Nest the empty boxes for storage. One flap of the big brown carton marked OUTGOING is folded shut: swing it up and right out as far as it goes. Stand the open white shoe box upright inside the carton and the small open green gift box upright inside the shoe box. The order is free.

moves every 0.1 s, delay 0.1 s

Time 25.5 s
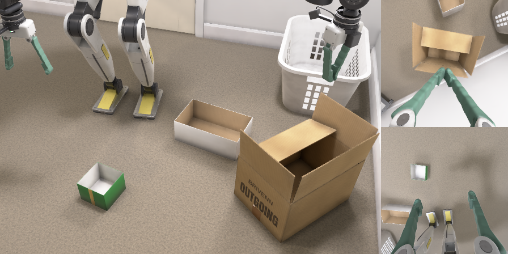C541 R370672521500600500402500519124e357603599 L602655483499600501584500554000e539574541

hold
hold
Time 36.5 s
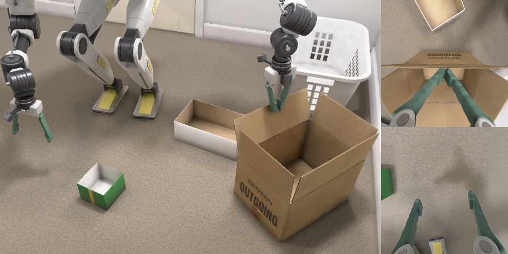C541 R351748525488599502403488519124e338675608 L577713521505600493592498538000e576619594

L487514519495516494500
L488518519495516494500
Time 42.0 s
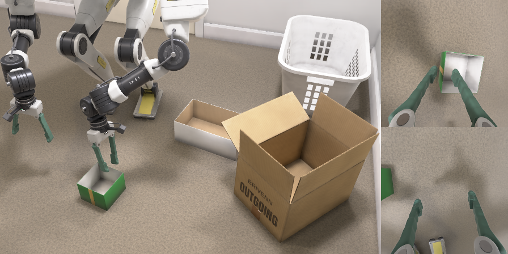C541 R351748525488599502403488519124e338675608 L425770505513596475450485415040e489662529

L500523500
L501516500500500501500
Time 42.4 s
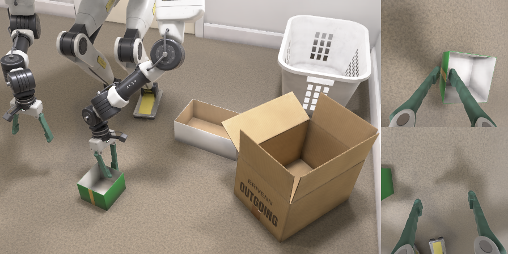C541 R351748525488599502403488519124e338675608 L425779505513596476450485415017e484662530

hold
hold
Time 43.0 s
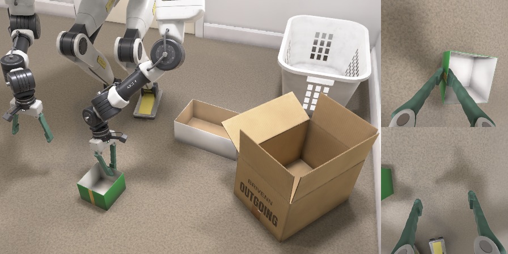C541 R351748525488599502403488519124e338675608 L425779505512596476450485415001e484662530

L512476502499494501500
L524470504498488502500
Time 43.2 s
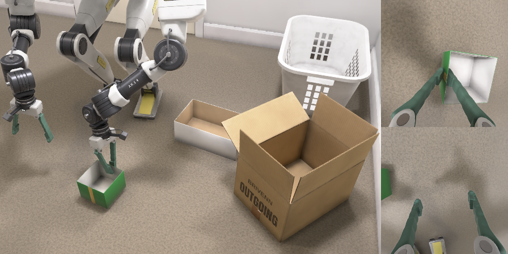C541 R352748525488599502403488519124e338675608 L426775505512596476452485414001e486662529

L535472505497485502500
L543477505497484501500
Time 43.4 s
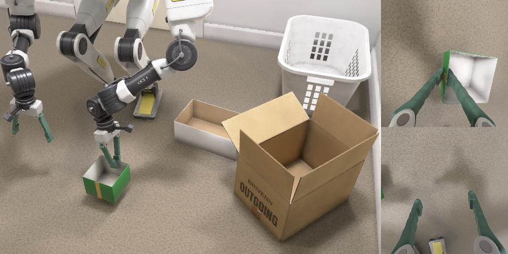C541 R351748525488599502403488519124e338675608 L433768506513596476462482409001e495663531

L547482507498483502500
L548484507498483502500e543499521
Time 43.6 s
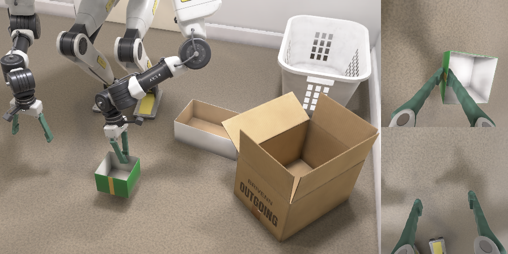C541 R351748525488599502403488519124e338675608 L443763507515596476473480406001e505664535

L548485508499484501500e539499525
L547485510499484501500
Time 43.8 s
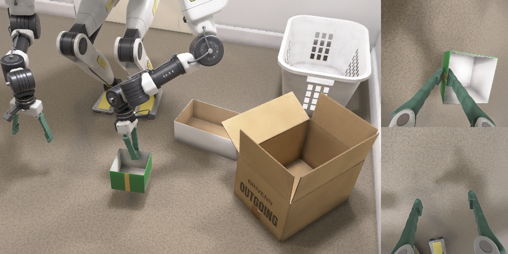C541 R351748525488599502403488519124e338675608 L453760508516596476486479403001e515664540

L546486514499483501500
L545486517500483501500
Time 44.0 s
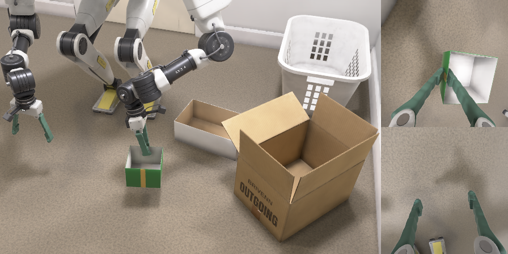C541 R352748525488599502403488519124e338675608 L464756511517596478499478402001e523664547

L542486522500484501500
L539486527500484501500
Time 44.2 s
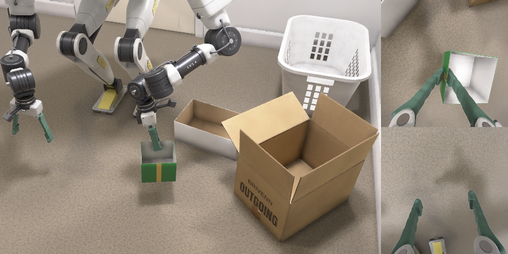C541 R351748525488599502403488519124e338675608 L474753515519596481512479403001e530664556

L534486532500484500500
L531488537500484500500
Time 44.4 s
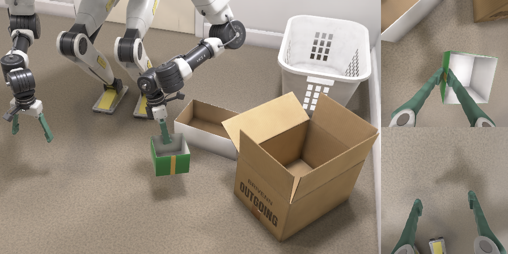C541 R351748525488599502403488519124e338675608 L482750521519597484524480405001e535663567

L525489540500484500500
L519490539501485500500
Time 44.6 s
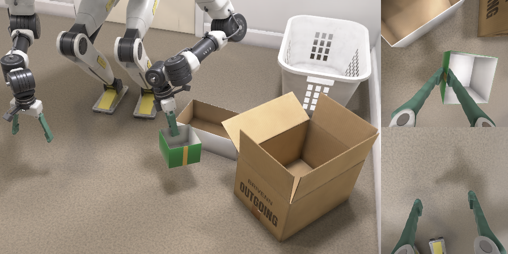C541 R351748525488599502403488519124e338675608 L489748530521597487535480409001e537663580

L512493531501489500500
L506495520500494500500
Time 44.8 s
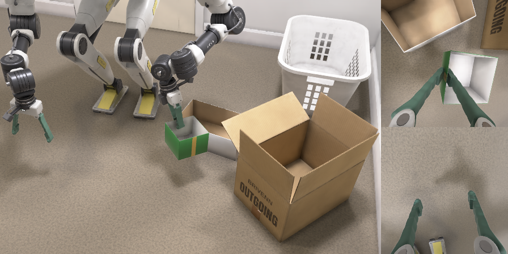C541 R351748525488599502403488519124e338675608 L492745538521597490545481413001e537662592

L503498509500497499500
hold
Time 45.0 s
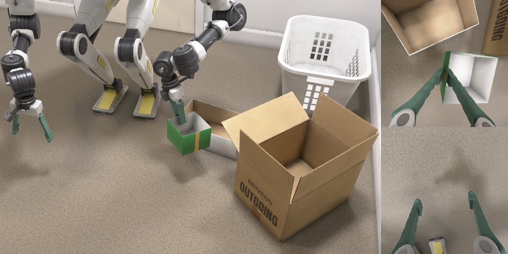C541 R352748525488599502403488519124e338675608 L493745541522597491548481414001e539660596

hold
hold
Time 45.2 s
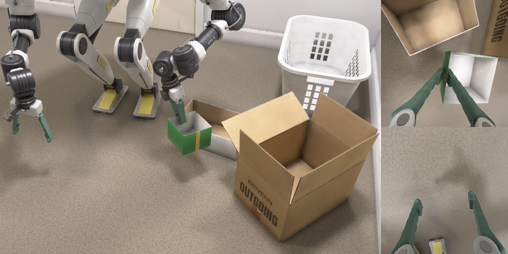C541 R351748525488599502403488519124e338675608 L494745541523597491549481415001e538660597

L503498506500498500500
L506497514500495500500
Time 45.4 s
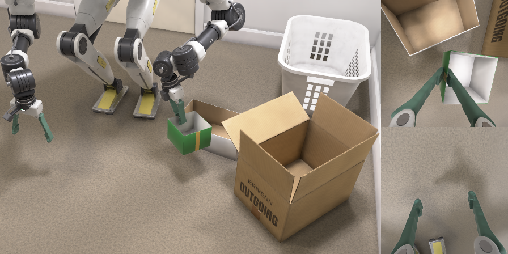C541 R352748525488599502403488519124e338675608 L494745542523597491549481415001e538660597

L511494526499491500500
L516493536500488499500e518482520
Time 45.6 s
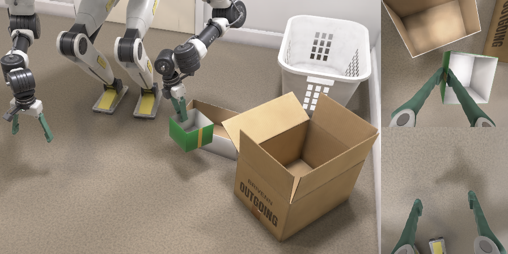C541 R351748525488599502403488519124e338675608 L495744546523597492553481418001e539659600

L516493543501485499500e514481526
L515494547502484499500e514480524
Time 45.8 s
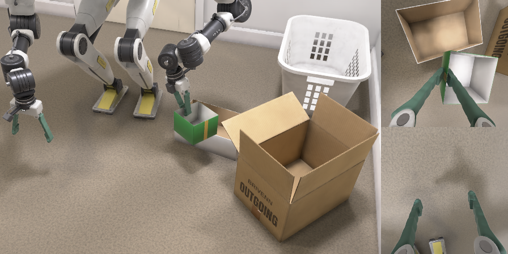C541 R351748525488599502403488519124e338675608 L499742555524597495562481424001e544655604

L510497548502484499500e517478514
L504501548503484499500e519482505
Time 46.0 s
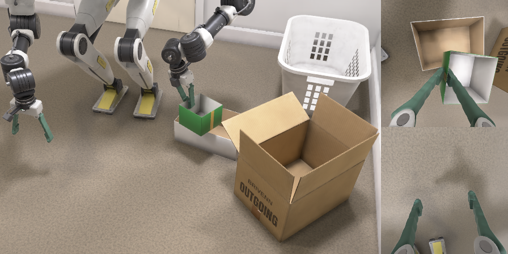C541 R351748525488599502403488519124e338675608 L502741565525597500571482432001e547650609

L497509546503484500500e515488492
L493519540503485500500
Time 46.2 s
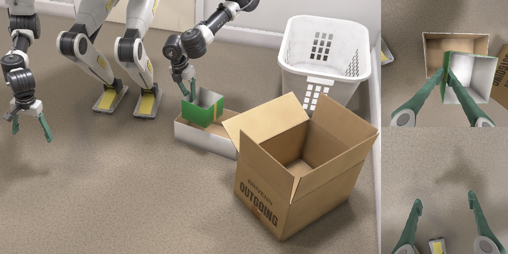C541 R351748525488599502403488519124e338675608 L503742576525597505579482441001e552646610

L494531525504489500500
L497541513504494500500e500510469
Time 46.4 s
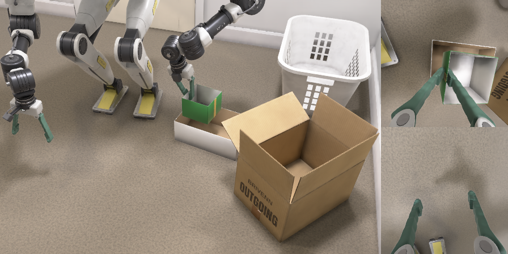C541 R351748525488599502403488519124e338675608 L502747584525596509584483449001e555645603

L498546505502497501500e497511465
L500547500
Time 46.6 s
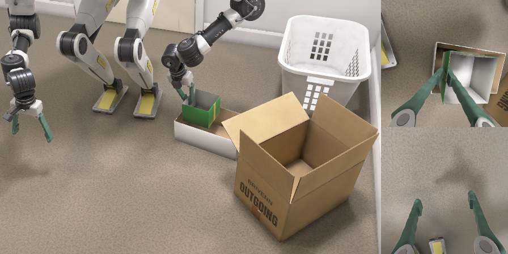C541 R352748525488599502403488519124e338675608 L501757586525596513586484452001e555648597

L501543498
L500537499
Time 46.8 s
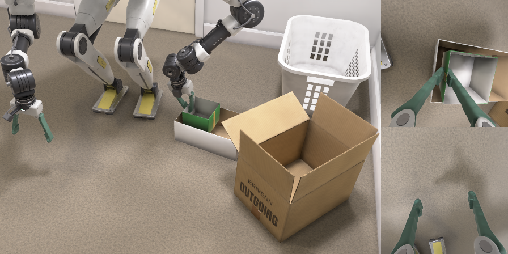C541 R351748525488599502403488519124e338675608 L501767586525596513586484452001e554650589

L500527499
L500517499500501500534
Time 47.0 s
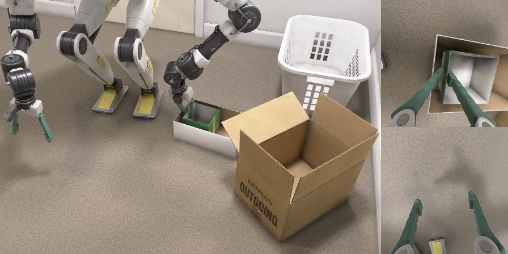C541 R351748525488599502403488519124e338675608 L501775586524596513587485452001e551653585

L499509500
hold
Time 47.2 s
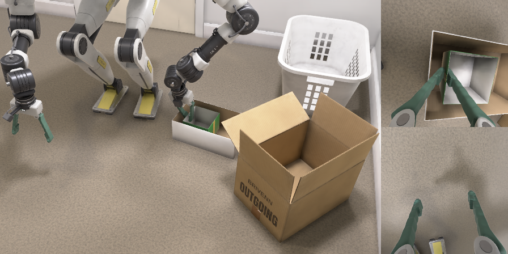C541 R351748525488599502403488519124e338675608 L501778586524596513586485452002e549655584

hold
hold
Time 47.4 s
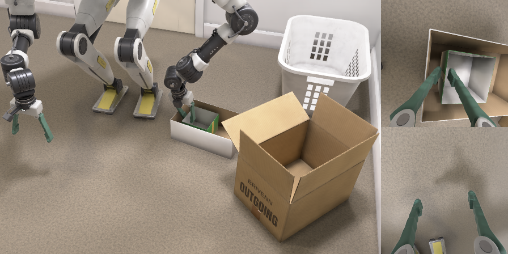C541 R351748525488599502403488519124e338675608 L501778586524596513586485452026e549655584

hold
hold
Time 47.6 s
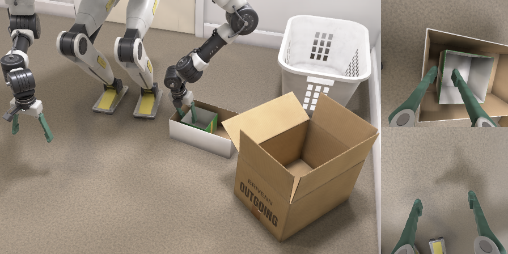C541 R351748525488599502403488519124e338675608 L501778586524596513586485452040e549655584

hold
L500492500
L500483500
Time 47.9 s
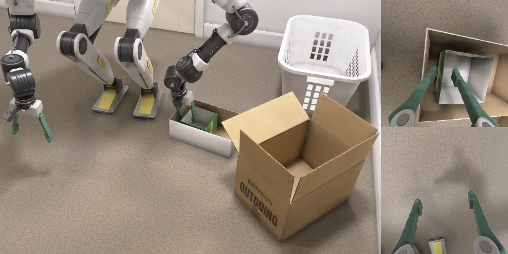C541 R351748525488599502403488519124e338675608 L501778586524596513586485452040e549655584

L501474500500502501500
L502469500500505501500e516486501
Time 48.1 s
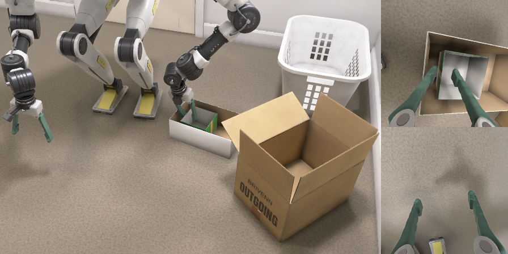C541 R351748525488599502403488519124e338675608 L501773586524596513586485451040e551654585

L505473500500510502500e517485491
L509480500500515502500e517485481
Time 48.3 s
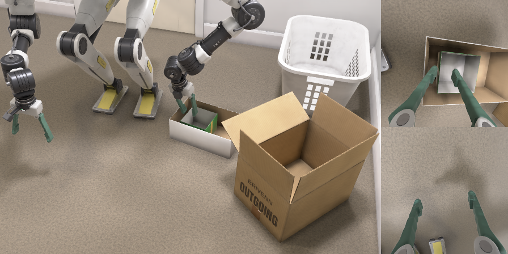C541 R351748525488599502403488519124e338675608 L501766586523597512584486447040e554650585

L512486500500517502500e516485475
L514488501500517501500e515484472
